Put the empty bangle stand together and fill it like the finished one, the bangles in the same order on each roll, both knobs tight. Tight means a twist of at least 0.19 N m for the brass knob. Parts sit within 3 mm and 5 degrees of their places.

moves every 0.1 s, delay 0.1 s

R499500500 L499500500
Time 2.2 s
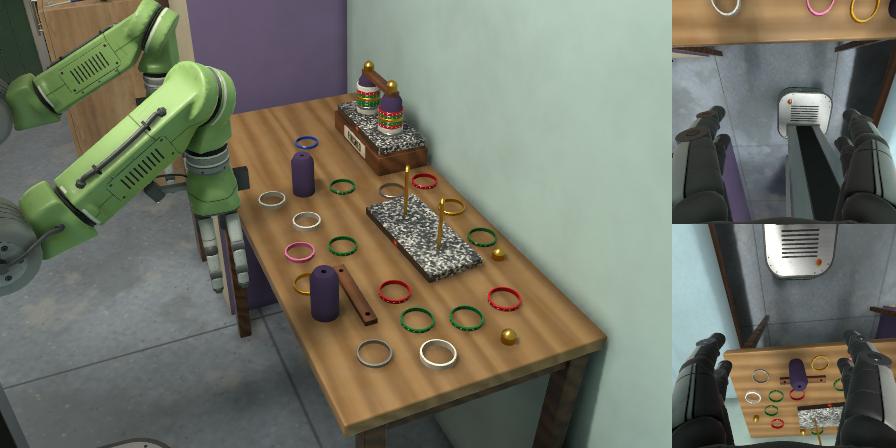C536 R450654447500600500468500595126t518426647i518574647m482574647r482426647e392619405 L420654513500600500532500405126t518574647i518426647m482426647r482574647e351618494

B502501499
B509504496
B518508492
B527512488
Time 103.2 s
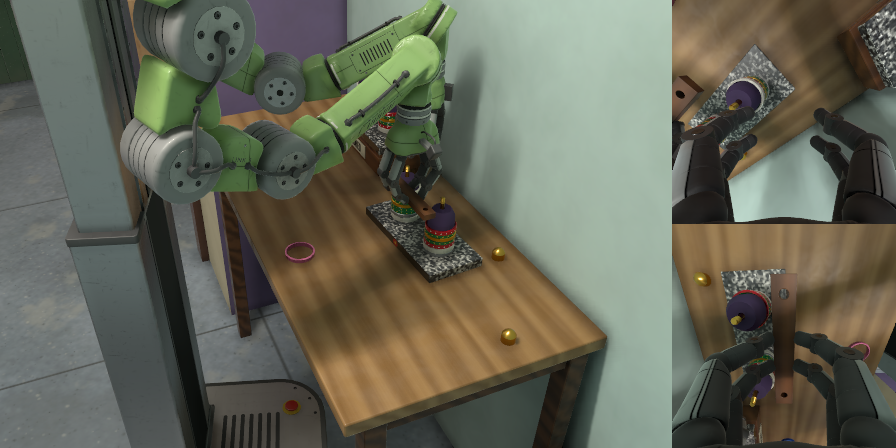C536 R529669514499600500409499458018t518483646i518518646m482517646r482482646e473623465 L538668555500600499532501595065t519541647i518459647m482460647r482541647e466631548

R516501520 L497509529
R508504510 L497504515501499500500
Rm500481492
L498499498
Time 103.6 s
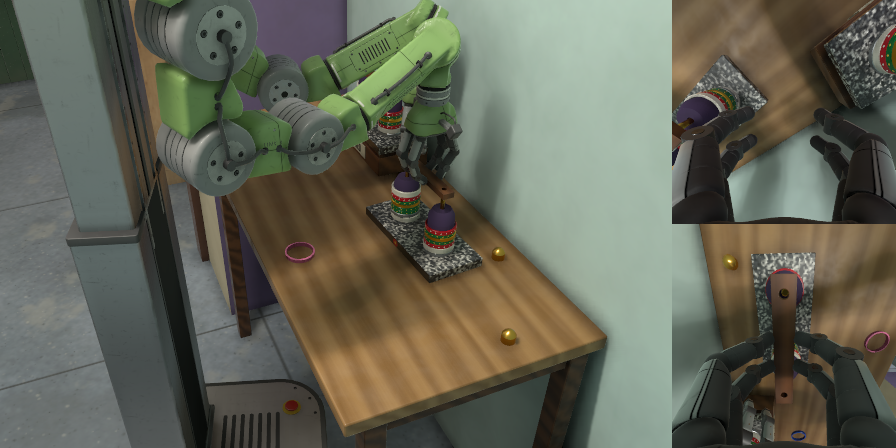C536 R537667525499600500410499457018t518483646i518518646m482517646r482482646e481620473 L537672569500600499528501596065t519541647i518459647m482460647r482541647e466633551

hold
hold
hold
R498500499
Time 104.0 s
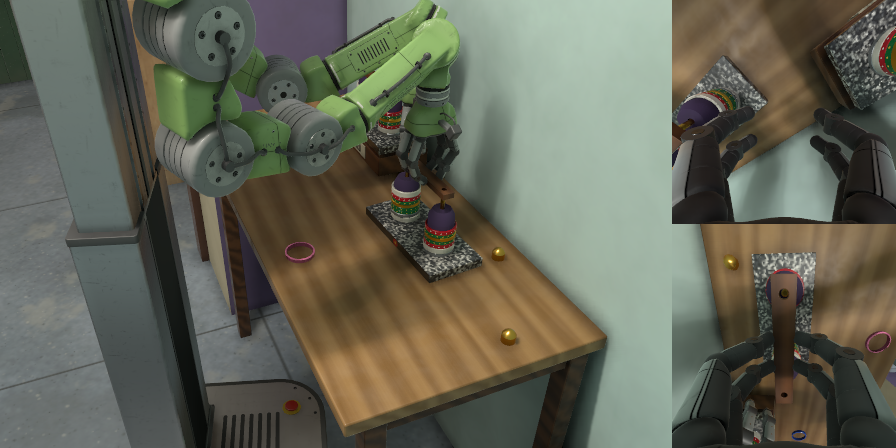C536 R537667524500600501410500457018t518483646i518518646m482517646r482482646e481620473 L537672568500600499528501596065t519541647i518459647m482460647r482541647e466633551

R497500499 L500499499
hold
hold
hold
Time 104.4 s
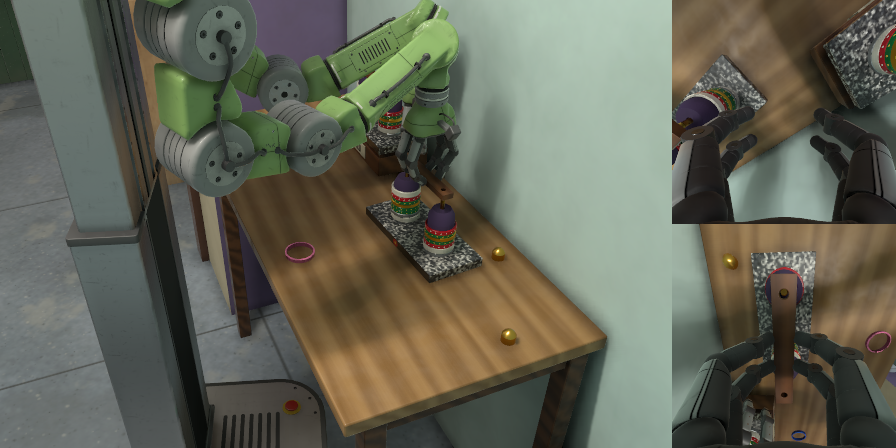C536 R536667524500600501410500457018t518483646i518518646m482517646r482482646e480621473 L537672569500600499528501596065t519541647i518459647m482460647r482541647e466633551

hold
R499500499500499500500
R498501498500498500500
R498502497500498500500
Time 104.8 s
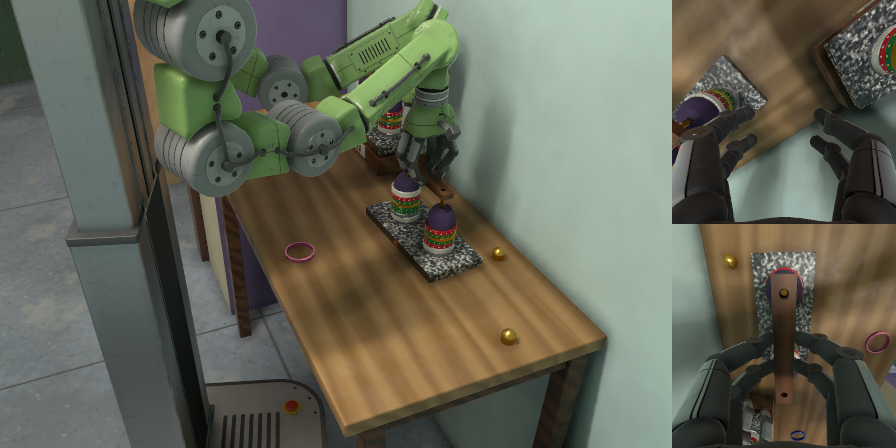C536 R536667524500600501410500456018t518483646i518518646m482517646r482482646e480621473 L537672569500600499528501596065t519541647i518459647m482460647r482541647e466633551

R499503498
R499504499
R499504499
R499504499
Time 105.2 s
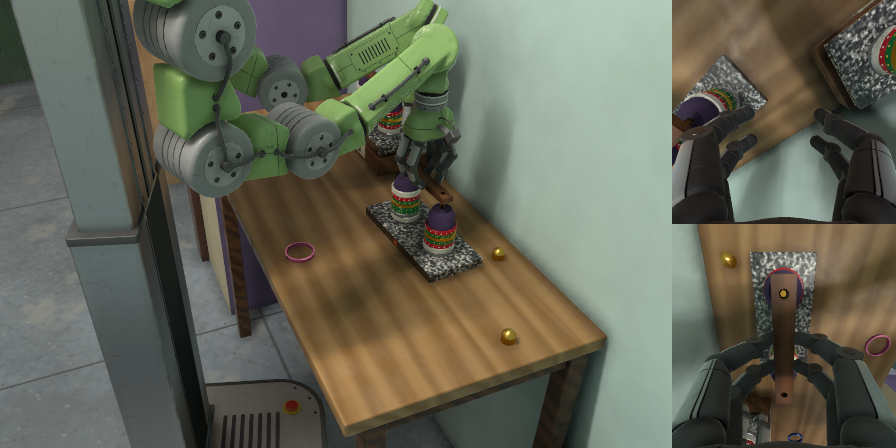C536 R536669524499600500411500455018t518483646i518518646m482517646r482482646e480622473 L537672568500600499528501596065t519541647i518459647m482460647r482541647e466633551

R499504499
R499504499
R499504499
R499504499
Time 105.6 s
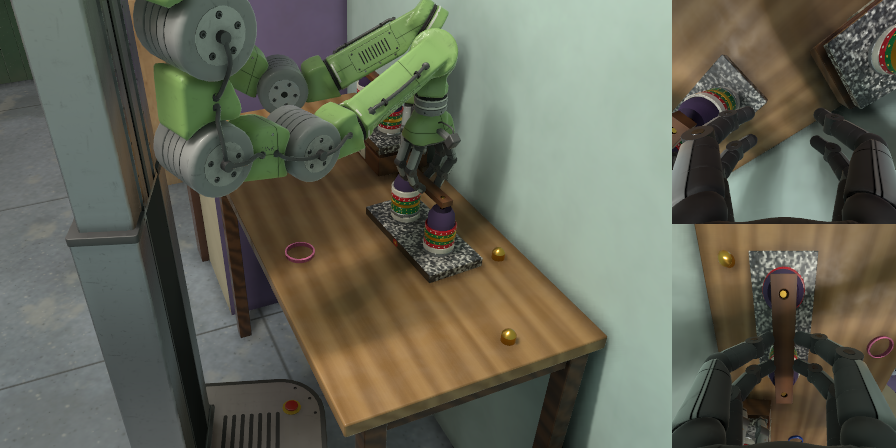C536 R536671524499600500411500455018t518483646i518518646m482517646r482482646e480623472 L537672569500600499528501596065t519541647i518459647m482460647r482541647e466633551

R499504499
R499505499
R499506499
R499506499
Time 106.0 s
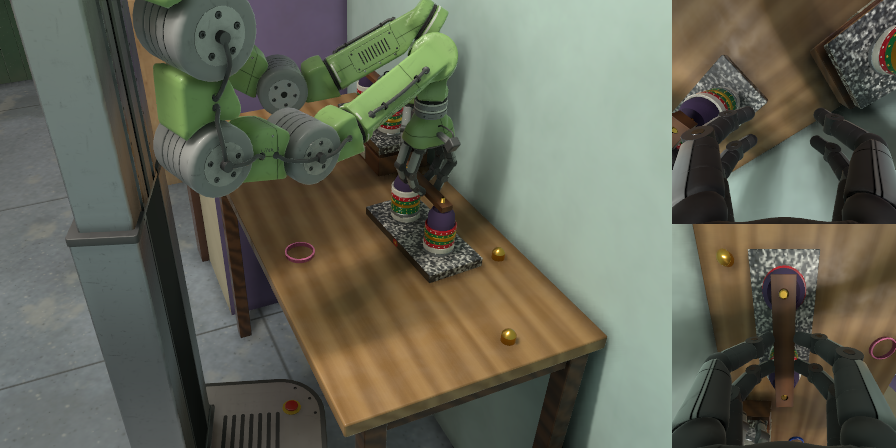C536 R536673524500600501411500455018t518483646i518518646m482517645r482483645e480624472 L537672568500600499528501596065t519541647i518459647m482460647r482541647e466633551

R499499499500500500500
R499499499499500500500
hold
hold
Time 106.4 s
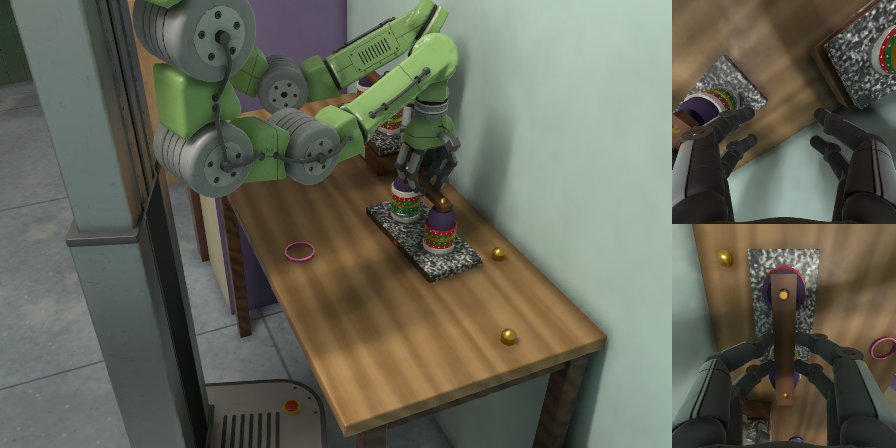C536 R536673524499600501411500455018t518484646i518518646m482517645r482483645e480624472 L537672569500600499528501596065t519541647i518459647m482460647r482541647e466633551

hold
hold
hold
R499502499
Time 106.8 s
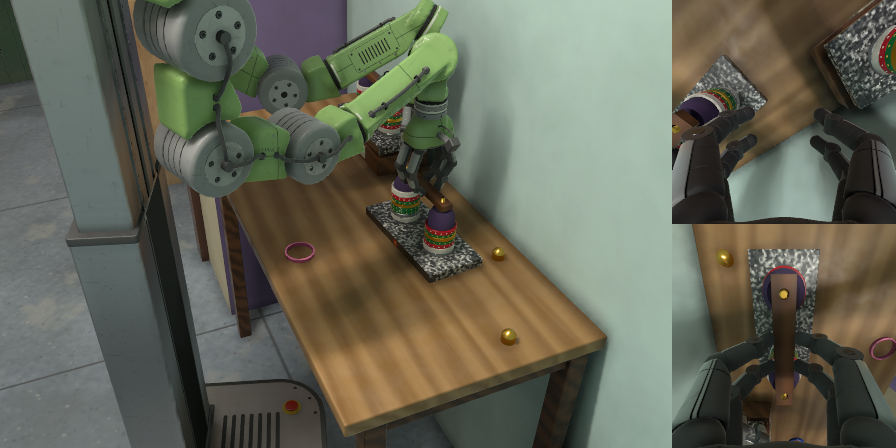C536 R536673524500600501411500455018t518484646i518518646m482517645r482483645e480624472 L537672569500600499528501596065t519541647i518459647m482460647r482541647e466633551

R499504499
hold
hold
hold
R499500499500499500500
